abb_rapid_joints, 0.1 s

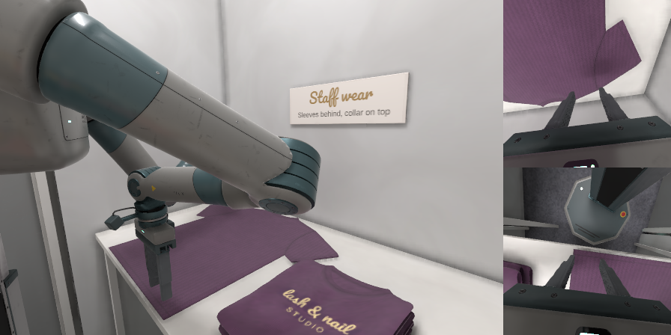R joints 61 5 -118 126 -131 86 -69, 242 26 59, 0 0 -100, -34 94 0, 61. L joints 25 11 35 100 1 -106 -17, 589 555 152, 35 12 -93, -34 94 0, 59. Torso joints 870. Base. Camera 254 -597 454, 35 92 -18, 93 -36 -4
T_ROB_R: MoveAbsJ [61.1,4.5,-117.9,126.4,-130.9,86.0,-69.2], vmax, fine, tool0;
T_ROB_R: g_MoveTo 60.8;
T_ROB_L: MoveAbsJ [25.2,10.7,34.9,100.4,0.6,-106.0,-17.0], vmax, fine, tool0;
T_ROB_L: g_MoveTo 59.0;
Set_torso [869.9];
Set_base [0.0,0.0,0.0];

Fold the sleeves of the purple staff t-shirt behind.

T_ROB_L: MoveAbsJ [26.1,7.0,30.8,101.5,-3.2,-106.8,-13.8], vmax, fine, tool0;
Set_base [0.3,0.0,0.0];
